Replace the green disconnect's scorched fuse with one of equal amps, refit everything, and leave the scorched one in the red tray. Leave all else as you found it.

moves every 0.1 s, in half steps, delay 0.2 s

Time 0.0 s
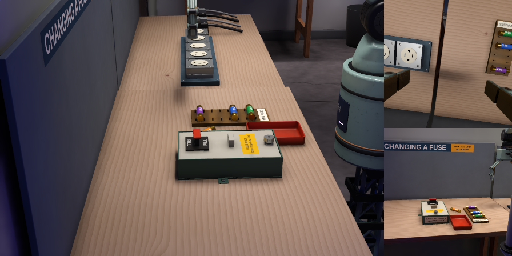C526 R498635722500600500501500400176e587475711

hold
R500500493500504500500
R501500480500508500500
R501500456500518500500
R500500430500530500500
R501500410500538500500
R500500398500542500500
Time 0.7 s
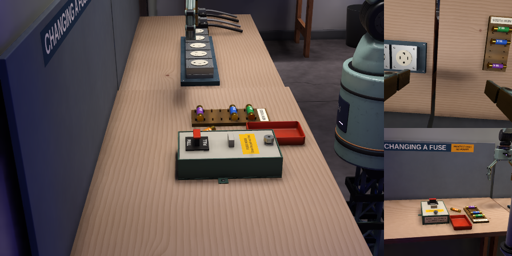C526 R498635716500600500491500400176e587474709

R502500394498544501500
R501500392497544499500
R503500391497546499500
R501502392496546501500
R501502392496544501500
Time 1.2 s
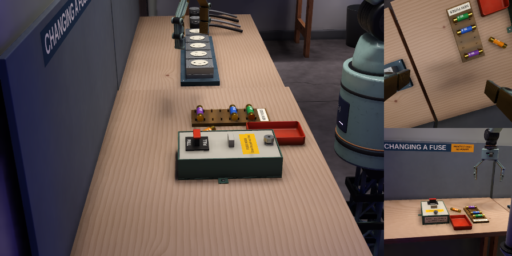C526 R498635686500600502448502415176e588474694

R501500392496544501500
R500500391494544499500
R503500391494544499500
R501500392496544501500
R501500392496546501500
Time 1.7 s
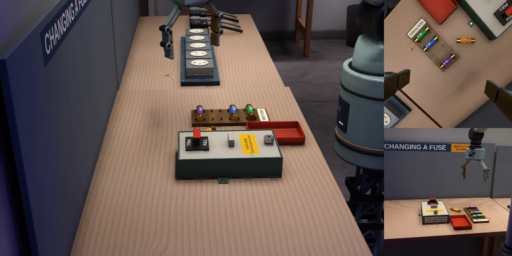C526 R498635657500600502417501444176e586477680

R501500392496546501500
R501500392496544501500
R502500397496542501500
R500500405496538501500
R499500425496530501500
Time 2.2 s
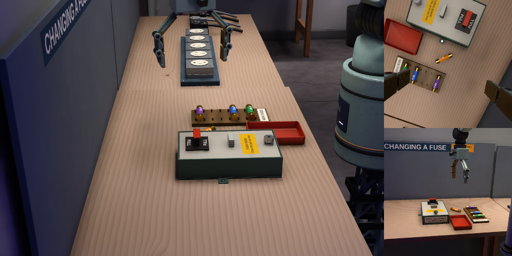C526 R498635628500600502401500483176e584480666

R499502450496520501500
R500500476496510501500
R500500493
R500500500497500499500
hold
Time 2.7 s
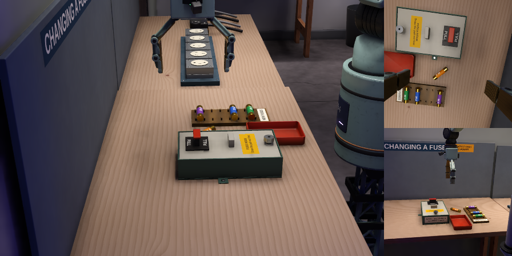C526 R498635616500600501400500500176e583482661

R499500498498500501460
R500500493500500500460
R502500482500500500460
R502502460500500500460
R504498439500500500460
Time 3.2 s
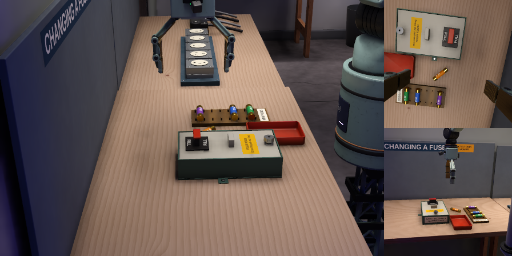C526 R498635615500600500400500500162e583483660

R505502419500498500460
R506512406500498500460
R505528409498500501460
R504550417497500499460
R503568442497498499462
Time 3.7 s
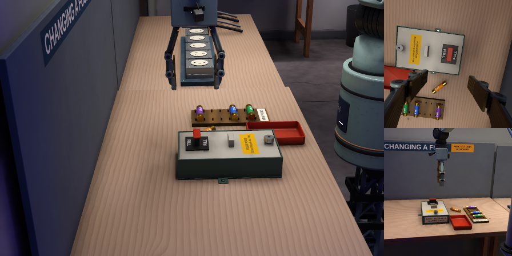C526 R499638594500600501400500500090e581488648

R501574463
R501562484
R499544496
R500522500
R500508500
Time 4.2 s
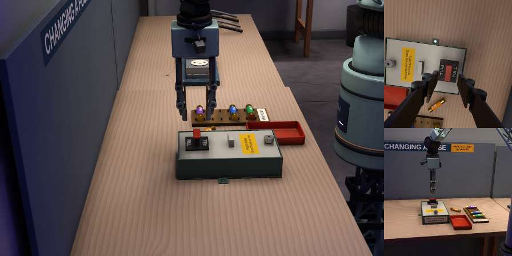C526 R499654584501600501400501499052e574497638

hold
hold
hold
R500510500
R500522500
R500538500
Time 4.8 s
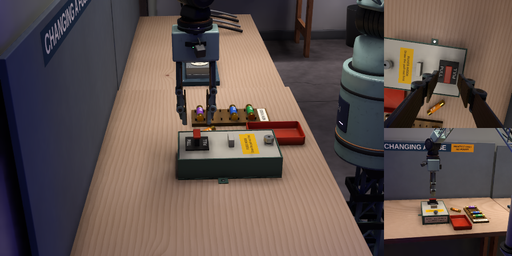C526 R499655584500600500400500499052e574497639

R500546500
R500546500
R500542500
R501534502
R500524500
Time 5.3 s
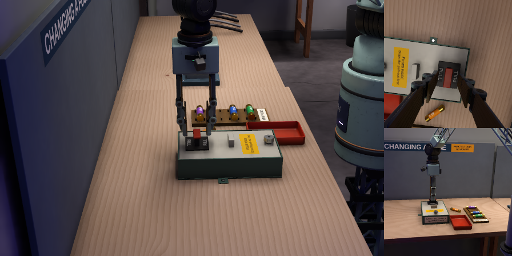C526 R499665584500600500400500499052e570501636

R500512500
hold
hold
R500500500500500500460
R500502500500500500460
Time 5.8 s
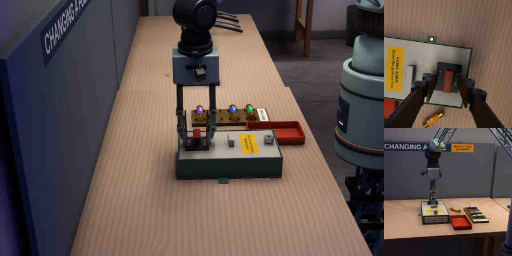C526 R499670584500600500400500499052e568504634

R500500500500500500460
hold
R500500500500500500460
R500502500500500500472
hold
hold
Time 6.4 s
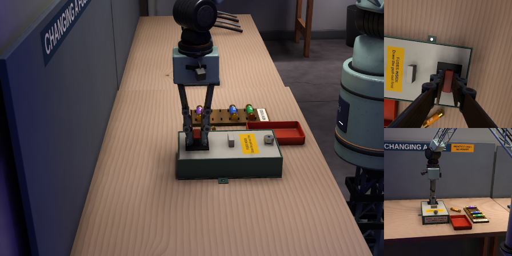C526 R499670584500600500400500499019e568504634

hold
hold
hold
hold
R500490500
R500478500
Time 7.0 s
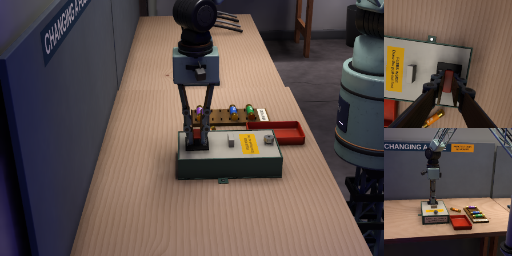C526 R499670584500600500400500499018e568504634

R500464500
R500448500
R500438500
R500446500
R491454501
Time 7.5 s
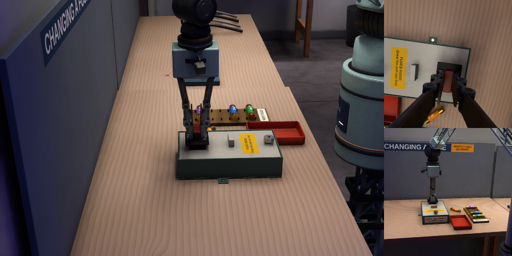C526 R499662584500600500400500499018e571500637

R478448500
R452454504
R422474507
R404498508
R401514508
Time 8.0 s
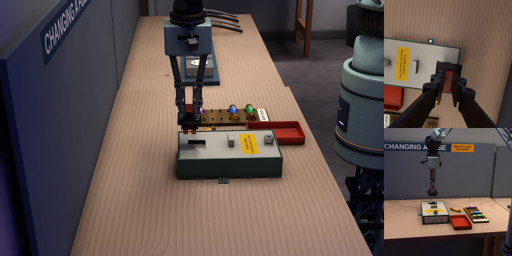C526 R490650585500600500400500499018e570499640

R407540506
R420562507
R443580505
R466586504
R484576501
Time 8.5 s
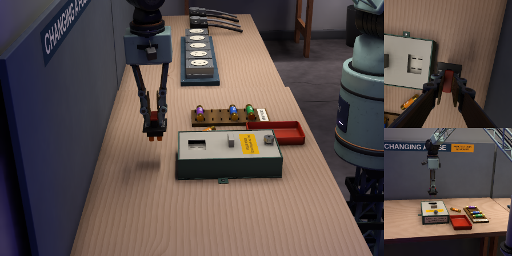C526 R468661587503600500400503499018e553515638

R496556501
R501534502
R500520500
R500514500
R500514500
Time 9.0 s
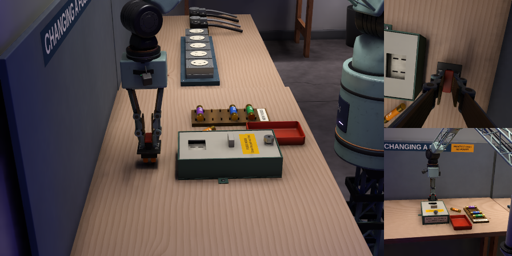C526 R466674587500600500400500499018e548521636

R500512500
R500510500
hold
hold
hold
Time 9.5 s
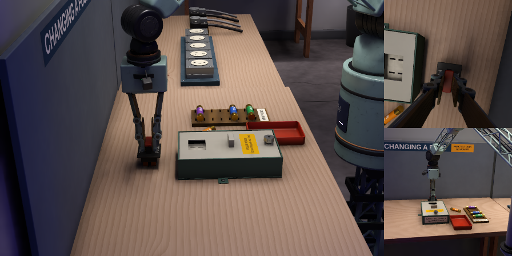C526 R465677587500600500400500499018e548522635

R501502502500500500528
hold
hold
R502500499
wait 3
R500490500
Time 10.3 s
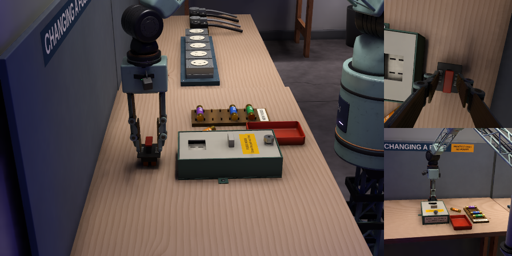C526 R466677587500600500400500499046e548522635

R500474500
R501448502500502500500
R507430500500504500500
R530428498500508500500
R559442498500512500500
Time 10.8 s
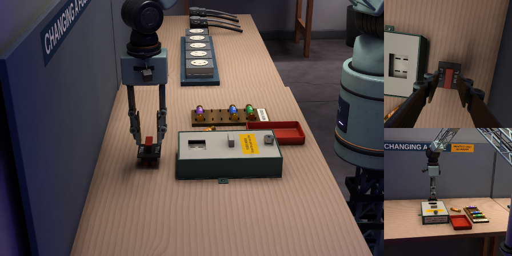C526 R466669587500600500400500500046e550519637

R584466498502514499500
R597486499502514499500
R601500498501512497500
R604500499501510497500
R603498497501512497500
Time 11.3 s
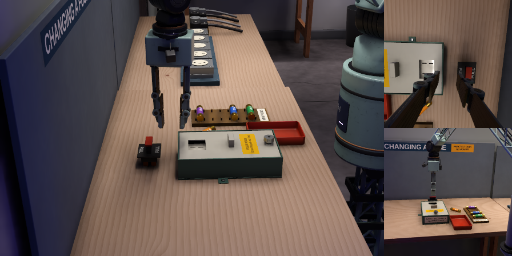C526 R488659587499600499401499512046e567502639

R604500496502512496500
R604500499502512496500
R604502499501512494500
R604500499501512494500
R603500497499510496500
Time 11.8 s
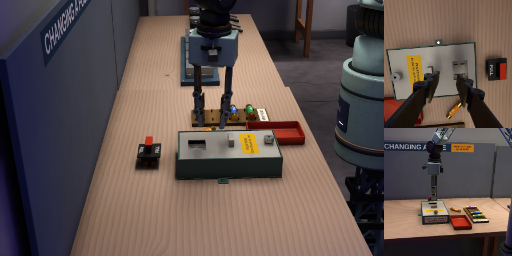C526 R516659586498600500403498523046e582491639

R603500497501510497500
R599500499502512496500
R594502498501512494500
R581506498499510496500
R552514498499506496500
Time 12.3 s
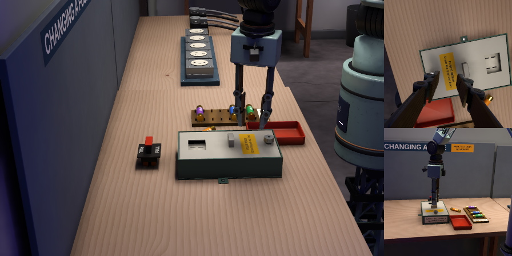C526 R542659585498600500406498534046e597483639

R523520498501504494500
R506516501
hold
hold
R497500499500500500500
